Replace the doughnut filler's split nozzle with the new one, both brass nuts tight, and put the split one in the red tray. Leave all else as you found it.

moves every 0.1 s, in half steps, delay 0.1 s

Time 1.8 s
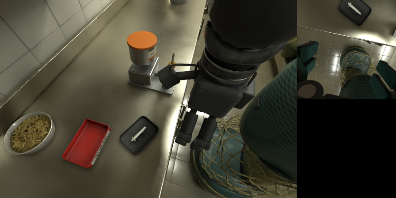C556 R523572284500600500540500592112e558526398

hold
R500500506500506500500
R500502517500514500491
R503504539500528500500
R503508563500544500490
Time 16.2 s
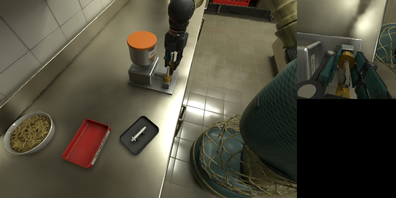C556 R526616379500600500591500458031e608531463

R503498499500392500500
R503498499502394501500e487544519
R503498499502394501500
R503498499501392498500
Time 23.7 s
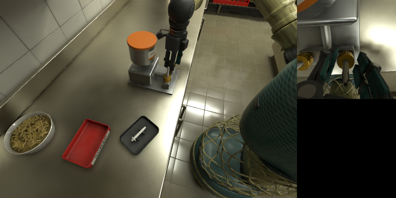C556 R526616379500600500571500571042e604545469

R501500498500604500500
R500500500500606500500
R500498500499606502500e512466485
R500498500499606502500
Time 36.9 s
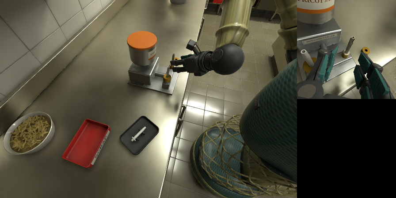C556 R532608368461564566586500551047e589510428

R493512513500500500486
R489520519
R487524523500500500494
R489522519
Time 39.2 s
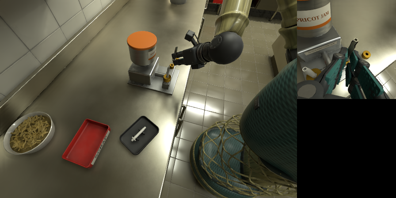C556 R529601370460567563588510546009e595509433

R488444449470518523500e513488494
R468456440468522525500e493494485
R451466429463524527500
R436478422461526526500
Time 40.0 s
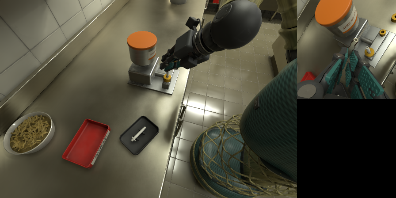C556 R509585340451578540582556492009e584510422

R413516429459526519500
R412520430460526517500
R413524433460526517500
R412528437459526515500
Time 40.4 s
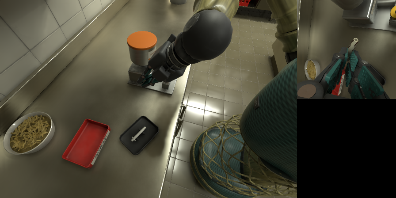C556 R491588324447581526569559458009e572517414

R411532439457526512500
R411536441457526512500e443562475
R413538441458526510500
R411540445456526510500
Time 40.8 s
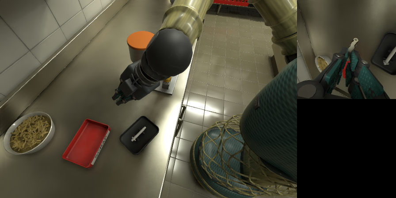C556 R474594313445582514555549432009e562526409

R411542445456526510500
R411544445457526508500
R413542446457526508500
R420540450461524507500
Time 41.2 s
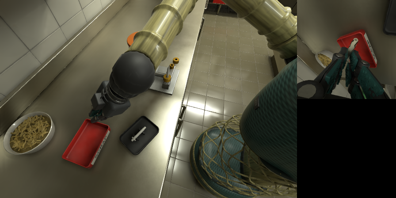C556 R455603301442582500536526411009e551540402

R432538459468520508500
R448542469475516506500
R465546479483510505500
R483544490490504503500
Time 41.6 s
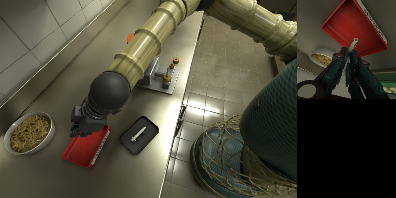C556 R439613291438578490520502402009e543554395

R494536498497502503500
R500522500
R500508500500500500500
hold
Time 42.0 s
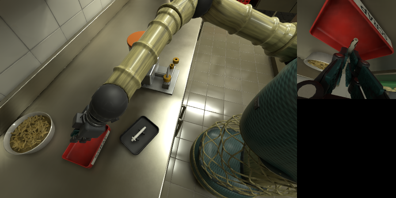C556 R437619290436576489518500402009e542557395

hold
R501510498
R499520497
R499530496
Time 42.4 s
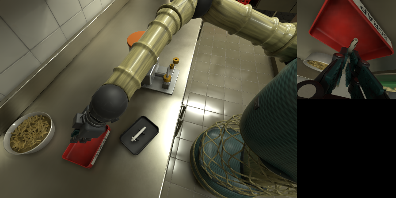C556 R437620290437577488518500402009e542557395

R499536496
R499532497
R500522500500500500519
hold
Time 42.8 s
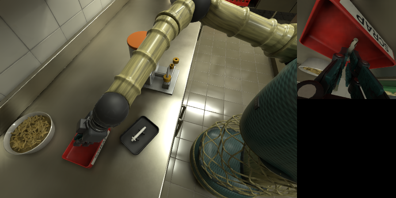C556 R437627289437577488518500402009e540561394

hold
hold
R500500500
hold
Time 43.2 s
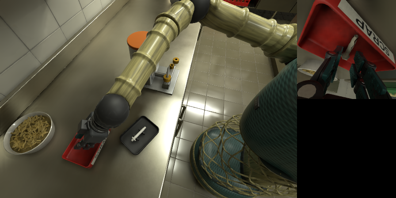C556 R437628290437577488518500402028e540561394

hold
R500488500
R500472500500500500503
R502454501
R506444500500498500500
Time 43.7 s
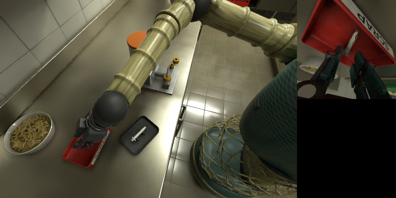C556 R437624290437577488518500402031e541560394

R516450502501494498500
R528462504501490498503
R543480509503484497500e513492541
R561488513504478495503
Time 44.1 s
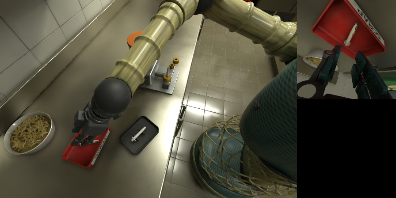C556 R442614290438577485523500403034e543555397

R579494516503472492500
R594496517503468491503
R600496519506464489500
R600496519506464489504
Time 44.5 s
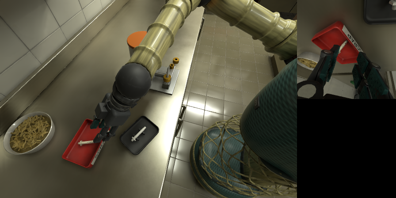C556 R463613294448581474547502412040e550553414

R598496518506464489500
R594498517504466489500
R578502513503472491500
R560510511503478492500
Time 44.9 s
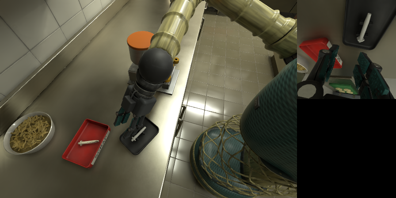C556 R480612297459585466565501424044e554553424

R540522506502486494500e505524523
R526534505501490496503
R512538502
R504530501501498498500
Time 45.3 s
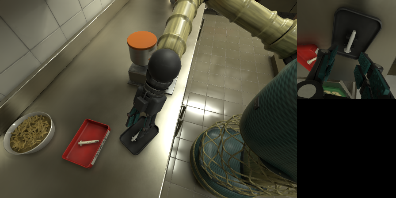C556 R488618299465586464572500431047e556558430

R503518499
hold
hold
hold
R495506496500500500494
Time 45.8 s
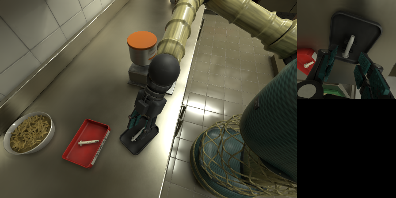C556 R489621299466587464572500431047e556559430

R492514493500500500485
R491520488
R491522488500500500494
R491520490
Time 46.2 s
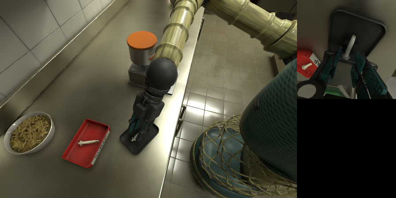C556 R487624297466587464572500431029e554561428

R494516494
R497510497
hold
hold
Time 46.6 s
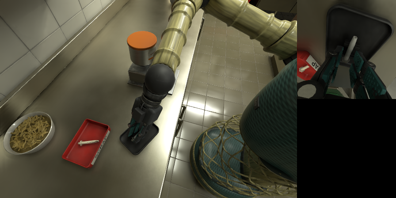C556 R486627296466587464572500431026e553562427

R501500498500500500474
hold
hold
hold
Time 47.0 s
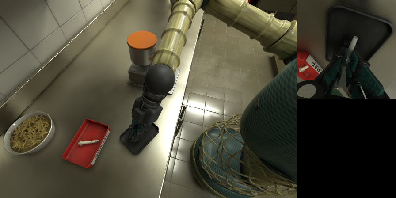C556 R486627296466587464572500431009e552562427

hold
hold
R500484500
R502470501
R505458504504498501500
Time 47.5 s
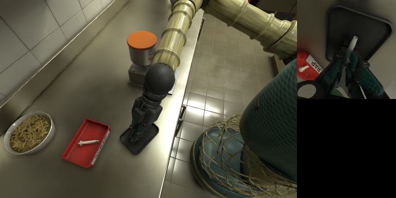C556 R486626296466587464572500431009e553562427

R509456510506496500500
R521464518513494500500
R534474529523490502500
R552478544535482502500
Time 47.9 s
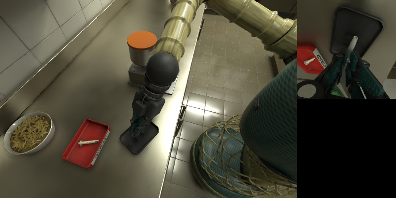C556 R488617298466588467574503433009e555556427

R566480558544476501500e530436500
R576480566551474501500e535428498
R579478571554474502500e539422491
R581476571556474503500
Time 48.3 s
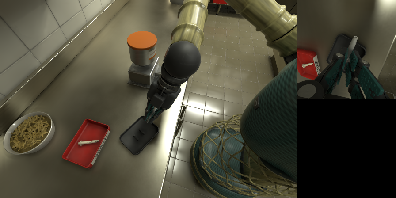C556 R502613310468594489583523450009e562542428

R580476573557472501500
R577476576558472499500
R572478579558474497500
R565480585561472496500e544438484
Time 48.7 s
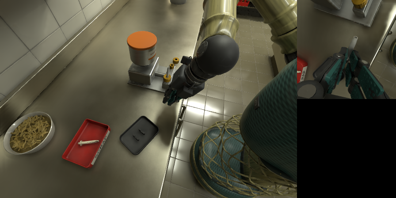C556 R519608326464591520590539481009e572525426

R557482590561472494500e543446488
R543486594560474492500e538452488
R528488595560478487500e532460488
R507496594557482484500e535452472
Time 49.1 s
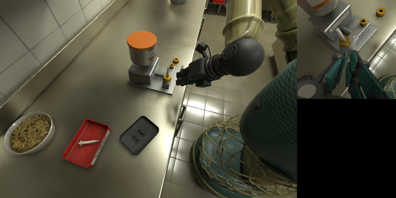C556 R531604345460578549592536517009e582514424

R490500594554486481500e536446460
R482500585547490481500e528452457
R482504574540492484500e524452449
R484512556529492489500e512468455
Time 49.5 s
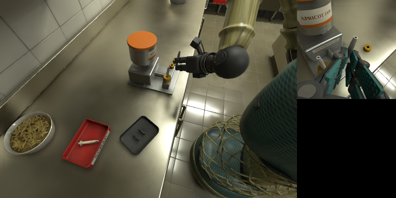C556 R530603365462560571592513538009e589504418

R490520535520494492500
R494528517510498495500
R497528509505500498500
R499518502
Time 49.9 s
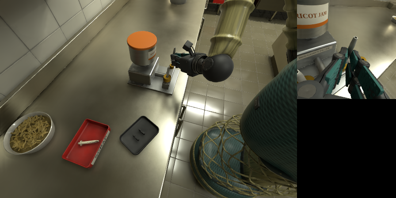C556 R528608373463550578591501542009e589501412

hold
hold
hold
R501502498
